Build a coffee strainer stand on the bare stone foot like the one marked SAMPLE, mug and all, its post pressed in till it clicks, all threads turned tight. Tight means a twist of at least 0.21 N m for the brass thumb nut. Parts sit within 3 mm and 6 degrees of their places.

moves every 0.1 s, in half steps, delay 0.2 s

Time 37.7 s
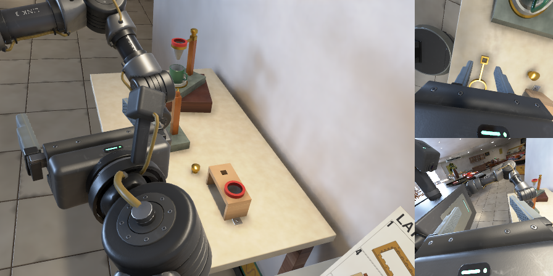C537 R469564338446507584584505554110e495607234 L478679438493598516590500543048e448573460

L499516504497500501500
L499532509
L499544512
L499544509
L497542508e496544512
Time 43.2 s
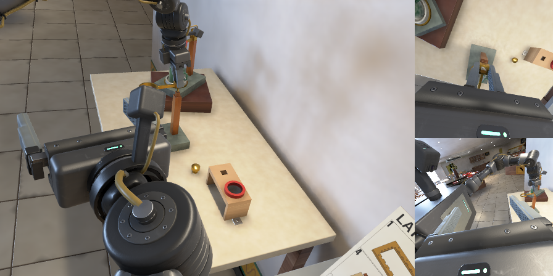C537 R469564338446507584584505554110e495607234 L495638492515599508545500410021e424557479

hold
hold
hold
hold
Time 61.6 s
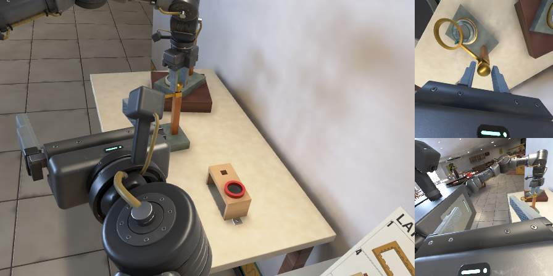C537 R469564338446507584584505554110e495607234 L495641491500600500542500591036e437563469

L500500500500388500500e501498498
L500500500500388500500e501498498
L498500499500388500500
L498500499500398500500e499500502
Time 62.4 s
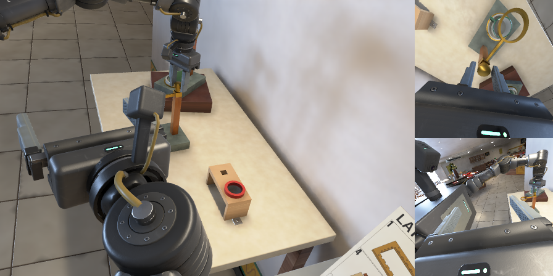C537 R469564338446507584584505554110e495607234 L495641492499600500421500561036e438563469

L500500500
hold
hold
hold
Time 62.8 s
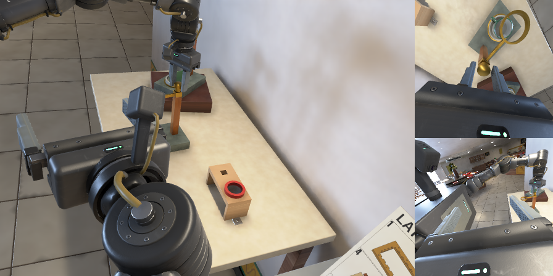C537 R469564338446507584584505554110e495607234 L495641492499600500420500560027e438563469

hold
L500500500500510500500
L500500500500548500500
L500500500500588500500
L500500500500612500500
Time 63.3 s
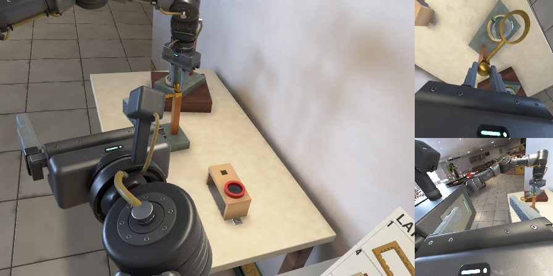C537 R469564338446507584584505554110e495607234 L495641492499600500423500564027e438563469

L500500500498616499500
L498500499498614499500e498488499
L498500499500614500500
L500500500500614500500e500500500
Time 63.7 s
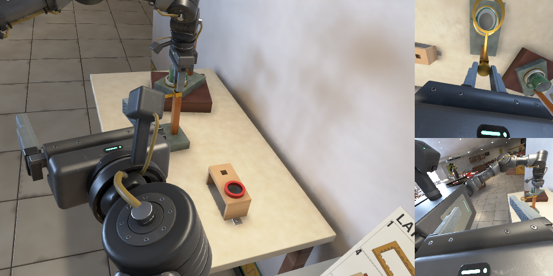C537 R469564337446507584584505554110e495607234 L495641492500600500488500599027e437559469

L500500500500614500500
L500500500500614500500e502506501
L500500500500614500500e502506501
L499500502500614500500
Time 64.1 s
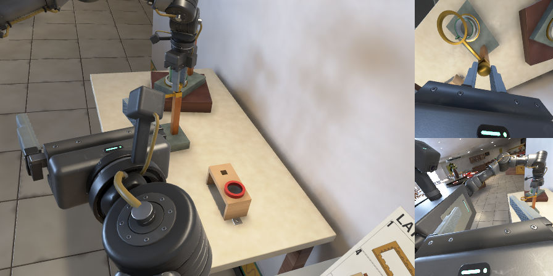C537 R469564338446507584584505554110e495607234 L495641491500600500562500579027e436559469

L499500502500614500500e500498500
L500500500500614500500e502504501
L500500500500614500500
L500500500500614500500e503502499
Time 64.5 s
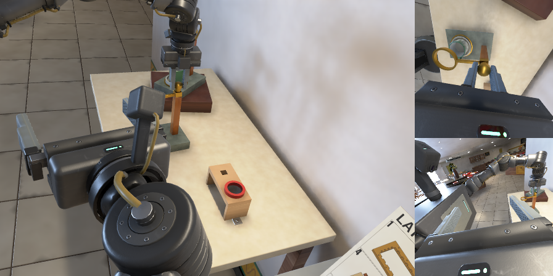C537 R469564337446507584584505554110e495607234 L495641491500600500599500511027e436559469

L500500500500616500500
L500500500500616500500e504508501
L500500500500614500500
L500500500500614500500e504500498
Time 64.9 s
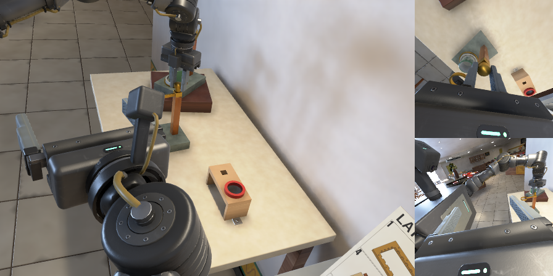C537 R469564338446507584584505554110e495607234 L495641491500600500577500437027e436559469

L500500500500616500500e501498498
L500500500500614500500e503504499
L500500500500614500500e503502499
L500500500500616500500
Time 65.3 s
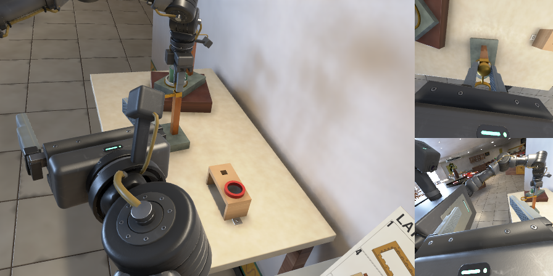C537 R469564338446507584584505554110e495607234 L495641491500600500510500400027e436559469

L500500500500614500500e504500498
L500500500500614500500
L500500500500614500500e503502499
L500500500500614500500
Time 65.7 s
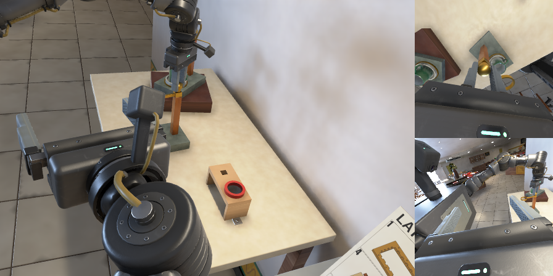C537 R469564338446507584584505554110e495607234 L495641492500600500436500423027e437559468

L500500500498606499500
L500500500500568500500
hold
hold
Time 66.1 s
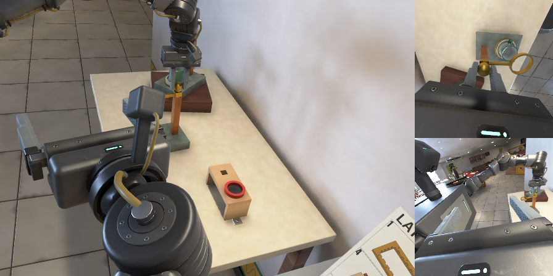C537 R469564338446507584584505554110e495607234 L495641492500600500401500487027e436557468

hold
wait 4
L500500500500500500510
L500500500500500500509
hold
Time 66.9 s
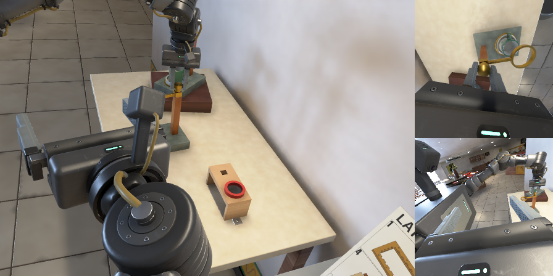C537 R469564338446507584584505554110e495607234 L495641492500600500400500491027e436557468

hold
L500500500500490500500
L500500500500452500500
L499500502500412500500
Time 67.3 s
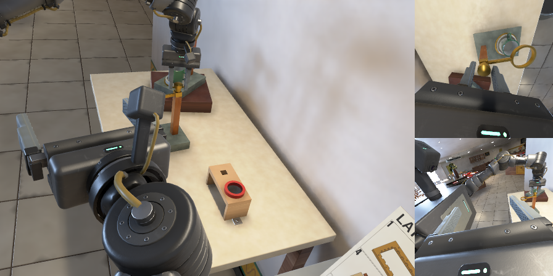C537 R469564338446507584584505554110e495607234 L495641492500600500400500491036e436557468

L499500502500390500500
L500500500500388500500
L500500500500386500500
L500500500500386500500
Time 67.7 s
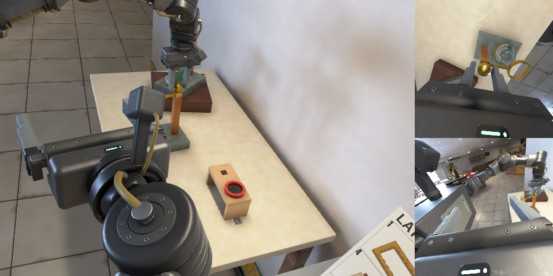C537 R469564338446507584584505554110e495607234 L495641492500600500422500437036e437561469

L498500499500386500500e504506501
L498500499500386500500
L500498500500386500500e500500500
L500500500500386500500e500500500
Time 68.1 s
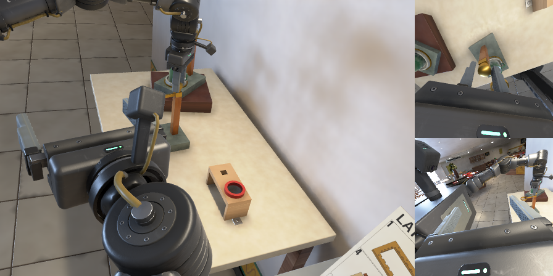C537 R469564338446507584584505554110e495607234 L495641492500600500490500400036e437563470

L500500500500386500500e501494498
L500500500500388500500
L500500500500386500500e500500500
L500500500500386500500e501498498
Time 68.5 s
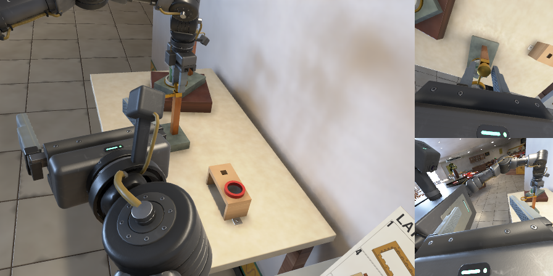C537 R469564338446507584584505554110e495607234 L495641492500600500564500423036e437563470

L498498499500386500500e500494500
L498498499500386500500e503498499
L500500500500386500500e500498500
L499502502500386500500
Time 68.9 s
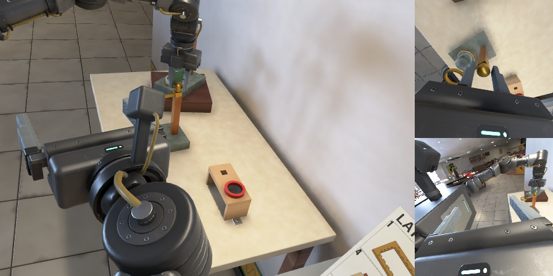C537 R469564338446507584584505554110e495607234 L495641492500600500600500491036e437563470

L500500500500384500500e500500500
L499500502499384502500e501494496
L498498499499386502500
L498500499500386500500e502504501
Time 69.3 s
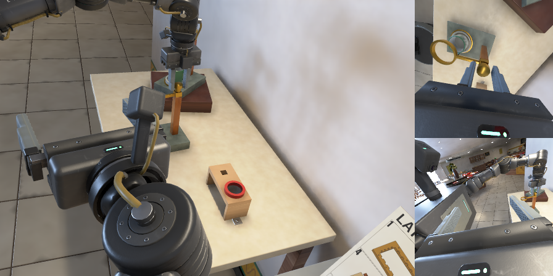C537 R469564338446507584584505554110e495607234 L495641492500600500576500564036e437563469

L500500500502386501500e501500498
L499500502502386501500e502496497
L500500500500386500500e500500500
L499500497500386500500e499502502
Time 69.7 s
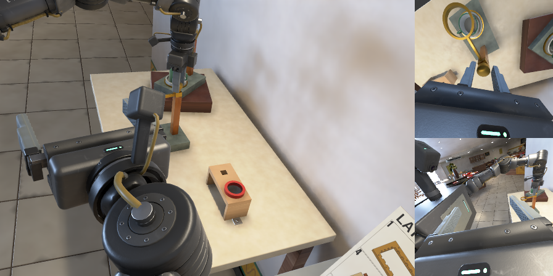C537 R469564338446507584584505554110e495607234 L495641492499600500508500600036e438563469

L500498500500386500500e501500498
L500500500500396500500
L500500500500434500500
L498500499500474500500
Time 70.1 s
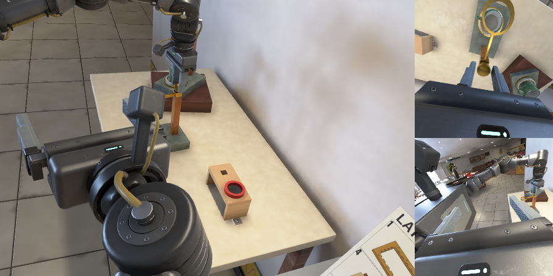C537 R469564338446507584584505554110e495607234 L495641492499600500435500576036e438564469

hold
L500500500500500500480
L500500500
hold
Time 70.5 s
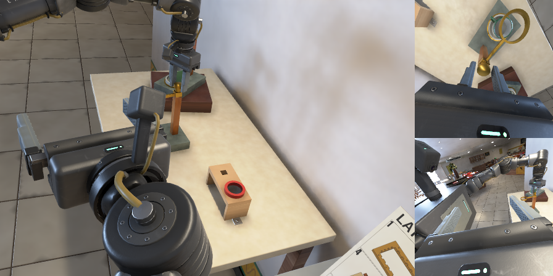C537 R469564338446507584584505554110e495607234 L495641492499600500421500562036e438564469

hold
L500500500500510500500
L500500500500548500500
L500500500500588500500
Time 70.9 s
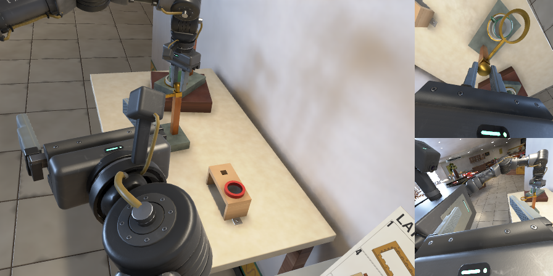C537 R469564337446507584584505554110e495607234 L495641492499600500422500562027e438564469

L500500500500610500500e492476497
L499500502500614500500
L499500502500614500500
L499500502500614500500e498494499
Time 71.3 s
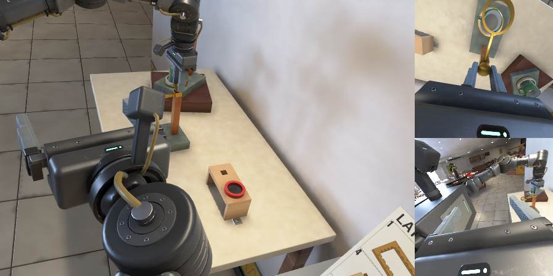C537 R469564337446507584584505554110e495607234 L495641492500600500470500595027e437561469

L499500502500614500500e499502502
L499500502500614500500
L499500502500616500500e502502501
L499500502500614500500
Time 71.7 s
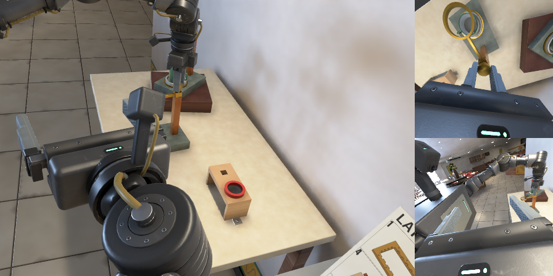C537 R469564337446507584584505554110e495607234 L495641491500600500547500588027e437559469

L499500502499614502500e500504500
L499500502500614500500
L499500502500614500500e502504501
L501500503500614500500
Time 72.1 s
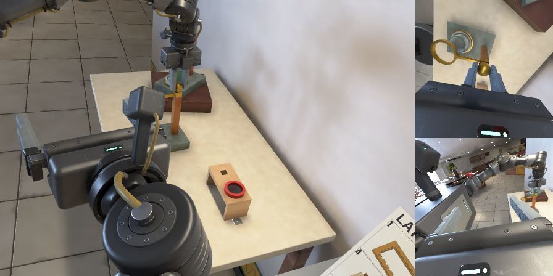C537 R469564337446507584584505554110e495607234 L495641491500600500596500529027e436559469

L501500503500616500500e504504498
L501500503500614500500e501500498
L501500503500614500500e503504499
L501500503500614500500e503502499
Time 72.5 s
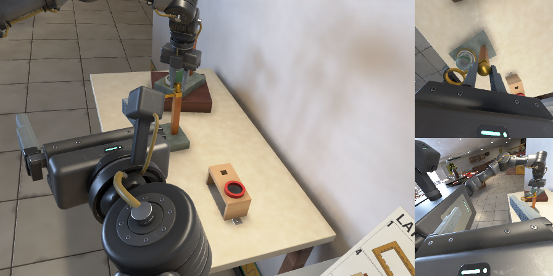C537 R469564337446507584584505554110e495607234 L495641491500600500588500452027e436560469

L501500503500614500500
L501500503500614500500e501500498
L501500503500616500500
L502500501500614500500e504504498
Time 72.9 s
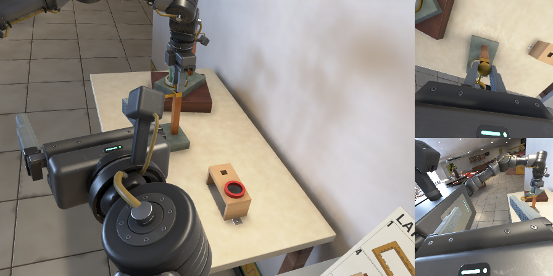C537 R469564337446507584584505554110e495607234 L494641491500600500528500404027e437559469

L502500501498614499500e503504499
L502500501498616499500e502506501
L502500501498616499500
L500500500500616500500e498494499
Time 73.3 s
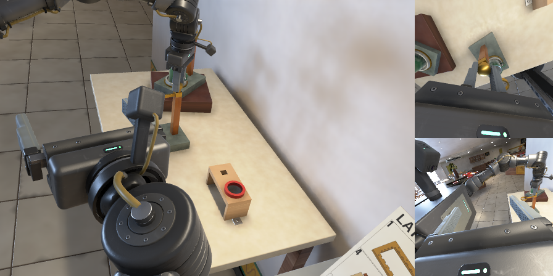C537 R469564337446507584584505554110e495607234 L495641492499600500451499413027e437560469

L500500500500616500500
L500500500500604500500
L500500500500566500500
L500500500500526500500
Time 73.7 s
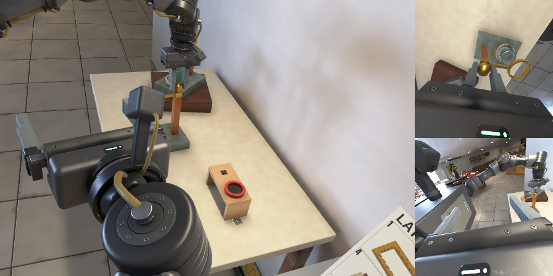C537 R469564338446507584584505554110e495607234 L495641492500600500404499474027e436557468

hold
hold
L500500500500500500510
L500500500500500500509
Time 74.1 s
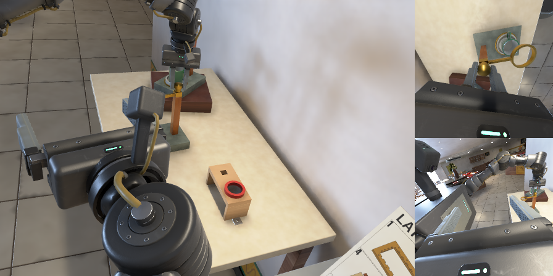C537 R469564338446507584584505554110e495607234 L495641492500600500400500493027e436557468

hold
hold
L500500500500490500500
L500500500500452500500
L500500500500412500500
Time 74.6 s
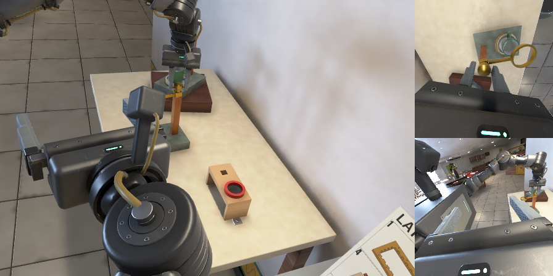C537 R469564338446507584584505554110e495607234 L495641492499600500400499493036e437557467

L499500502500390500500
L497500501500386500500
L500500500500386500500
L500500500500388500500
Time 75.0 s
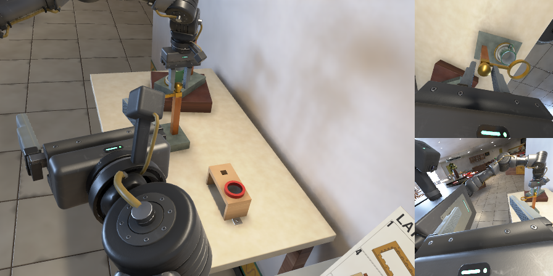C537 R469564338446507584584505554110e495607234 L495641492500600500422499438036e437561469

L501500498500386500500e504512501
L498500499500386500500e501504503
L500500500500386500500e500498500
L499500502500386500500e500498500
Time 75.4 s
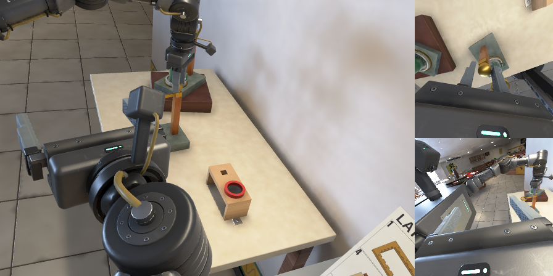C537 R469564338446507584584505554110e495607234 L495641492500600499489499401036e437564470

L500500500500386500500
L498500499500384500500e502500501
L500500500502386501500e502496497
L500498500502386501500e503494495
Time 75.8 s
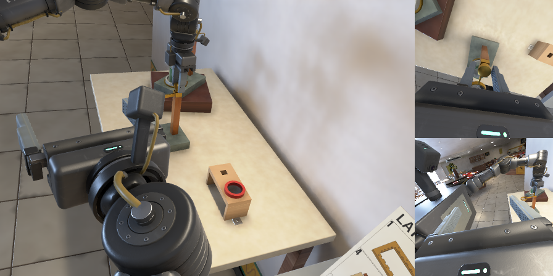C537 R469564337446507584584505554110e495607234 L495641492500600499563499422036e437564470

L500498500500386500500
L498500499500386500500e499502502
L497502501500386500500e499498502
L500500500500386500500e498492499
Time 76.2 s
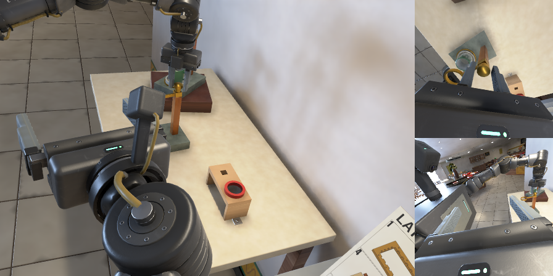C537 R469564337446507584584505554110e495607234 L495641492500600500599500490036e437564470

L500498500500386500500e501496498
L500498500500384500500e501498498
L498500499500386500500e503500499
L500500500500386500500e500502500
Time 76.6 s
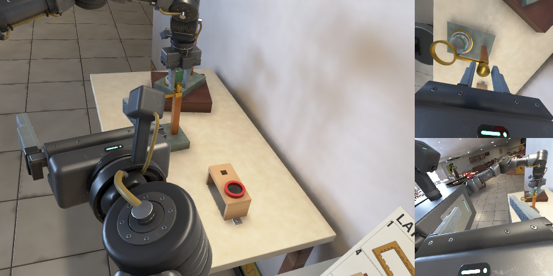C537 R469564338446507584584505554110e495607234 L495641492500600500577500564036e437563469

L500500500500386500500e500500500
L500500500500386500500e500502500
L500500500500386500500e503504499
L498500499500386500500e503502499
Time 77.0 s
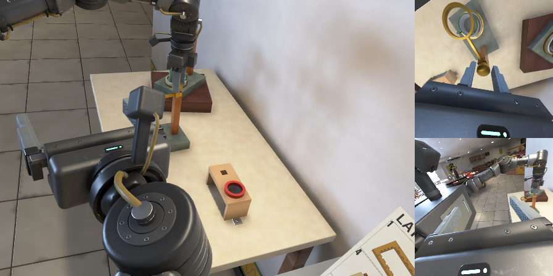C537 R469564338446507584584505554110e495607234 L495641492500600500508500600036e437563469

L500500500500386500500e501498498
L500500500500396500500
L500500500500434500500
L497500501500474500500
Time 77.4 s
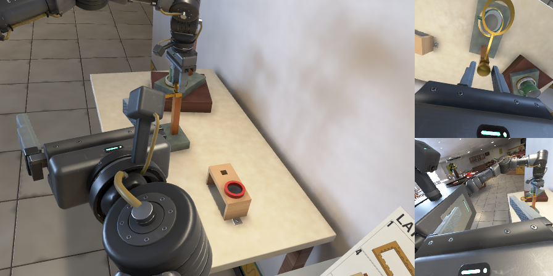C537 R469564338446507584584505554110e495607234 L495641492500600500436500576036e438564469

hold
L500500500500500500480
hold
hold
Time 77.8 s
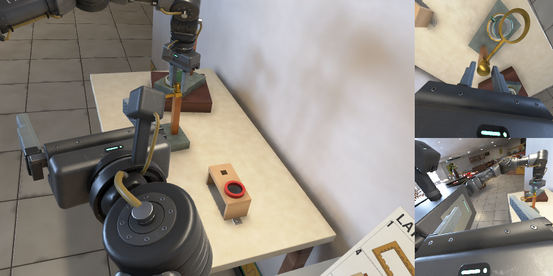C537 R469564338446507584584505554110e495607234 L495641492500600500422500562036e438565470

hold
L497500501500510500500
L497500501500548500500e496484499
L500500500500588500500
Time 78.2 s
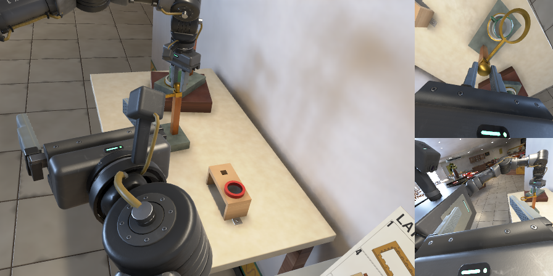C537 R469564338446507584584505554110e495607234 L495641492500600500422500562027e438565469

L500500500500610500500
L500500500500614500500
L499500502500616500500
L497500501500616500500e500494500
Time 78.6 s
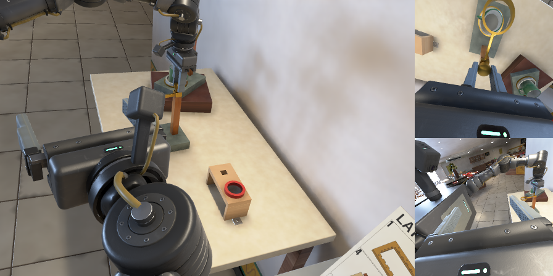C537 R469564337446507584584505554110e495607234 L495641492500600500470500595027e437561469

L497500501500614500500
L499500502500614500500e502504501
L499500502500616500500e503506499
L499500502500614500500
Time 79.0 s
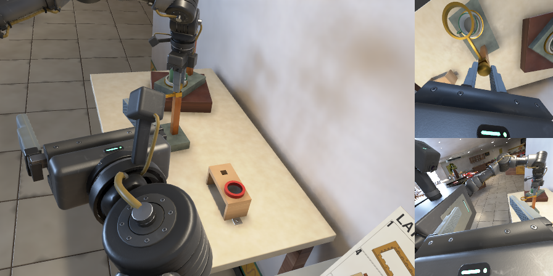C537 R469564337446507584584505554110e495607234 L495641491500600500547500588027e436559469

L499500502500614500500e500498500
L498500503500614500500e502502501
L499500504500616500500e503504499
L499500504500614500500e503504499
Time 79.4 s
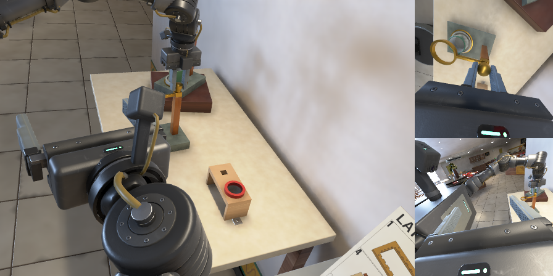C537 R469564337446507584584505554110e495607234 L495641491500600500596500529027e436560469

L501500503500614500500
L501500503500614500500e501498498
L501500503500616500500e501500498
L501500503500616500500e500502500
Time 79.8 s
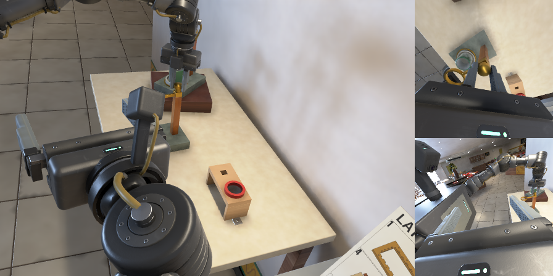C537 R469564337446507584584505554110e495607234 L495641491500600499588500452027e436559469

L501500503500614500500e500502500
L501500503500614500500e500502500
L501500503500614500500e501500498
L502500501498616499500e501500498
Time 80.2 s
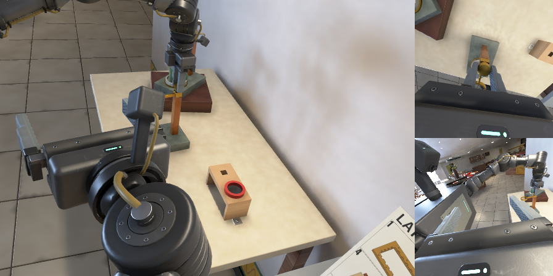C537 R469564337446507584584505554110e495607234 L494641491499600500527500404027e437560469

L502500501498616499500e501500498
L502500501498616499500e500500500
L502500501500614500500e501500498
L502500501500616500500
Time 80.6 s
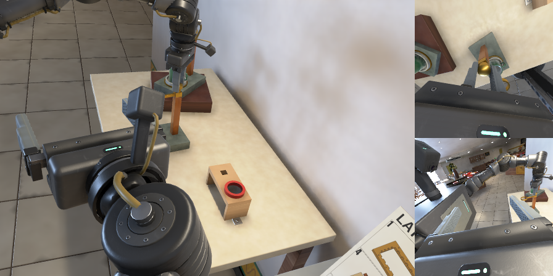C537 R469564337446507584584505554110e495607234 L494641492500600500451500413027e437560469

L500500500500614500500
L500500500500606500500
L500500500500566500500
L500500500499526502500
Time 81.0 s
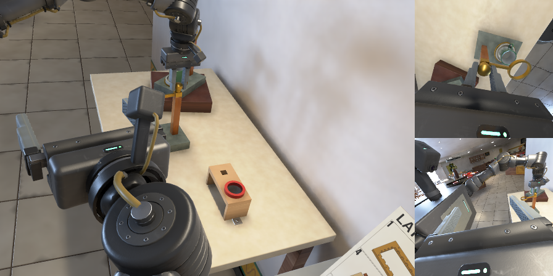C537 R469564337446507584584505554110e495607234 L495641492500600500403500474027e436557468

hold
hold
L500500500500500500510
L500500500500500500509
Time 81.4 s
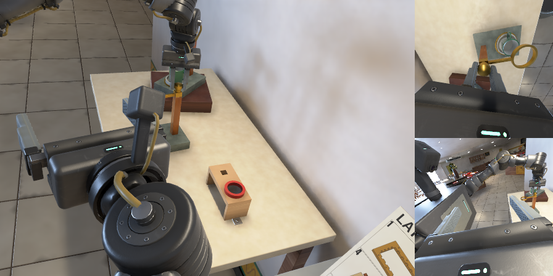C537 R469564338446507584584505554110e495607234 L495641492500600500400500493027e436556467

hold
hold
hold
L498498499500472500500
